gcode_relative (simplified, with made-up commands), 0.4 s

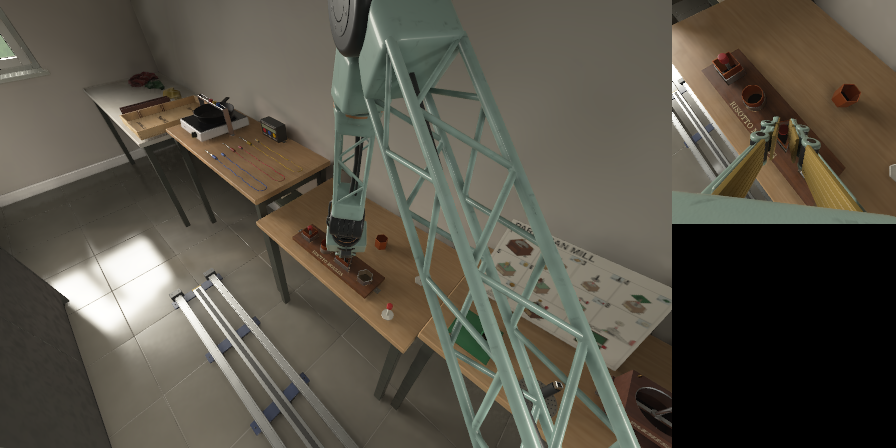R 715 361 83, 42 9 -90, 20 -98 0, 18. Base. Head 14 45. Camera 59 230 889, 69 18 -70, 25 -97 0

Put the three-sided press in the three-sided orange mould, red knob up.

G91 G1 X0.0 Y0.1 Z1.2 A0.0 B0.0 C0.0 S33.2
